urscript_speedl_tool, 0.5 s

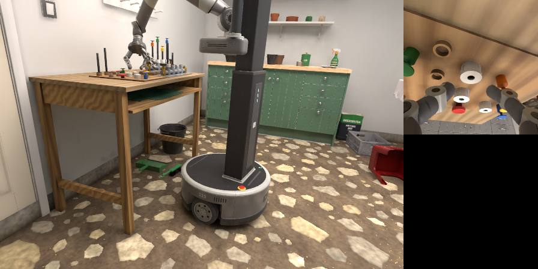R -412 95 1574, 3 86 -50, 100 -4 -1, 48, tips 0 -37 176, 30 117 163, 0 35 178, -30 124 157. Base. Camera 999, 1 32 95, 100 -5 0

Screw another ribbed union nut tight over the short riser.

speedl(in_tool([0.014, 0.001, 0.024, 0.00, 0.00, 0.00]), a=5)
rq_move(174)
set_thumb([0.000, 0.000, 0.000])
set_index([0.000, 0.008, -0.007])
set_middle([0.000, 0.000, 0.000])
set_ring([0.000, 0.000, 0.000])
set_base([0.000, 0.000, 0.000])
